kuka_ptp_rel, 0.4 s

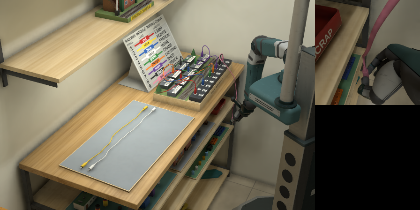R joints 18 98 80 -32 63, 545 -122 541, 36 45 -82, 37 -87 -31, 1, tips 18 33 107, 19 56 108, 6 44 71. Torso joints 697. Base. Camera -1200 1541 2102, 71 -47 -52, -55 -84 0

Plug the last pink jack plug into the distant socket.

PTP_REL {A1 3.08, A2 -1.80, A3 6.73, A4 -9.25, A5 -2.68}
GRIP(0.1)
SET_thumb({thumb_x 0.9, thumb_y 0.0, thumb_z -0.6})
SET_middle({middle_x 0.1, middle_y 0.1, middle_z -3.6})
